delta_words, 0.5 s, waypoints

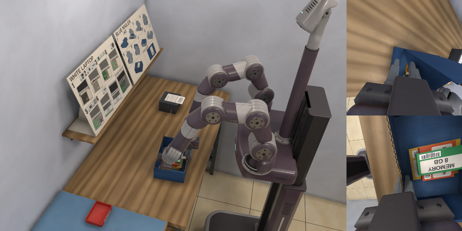R 138 1345 1331, -3 98 -18, -98 0 18, 7. L 3 1246 1184, -22 85 49, 14 -47 87, 29. Base. Camera 2174, 3 62 78, 100 -4 0

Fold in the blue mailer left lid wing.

R right 1 down 7 tipaway 0 close 7 L left 12 down 1 away 41 tipnear 1 ccw 3 tipleft 8 open 2 B500500500
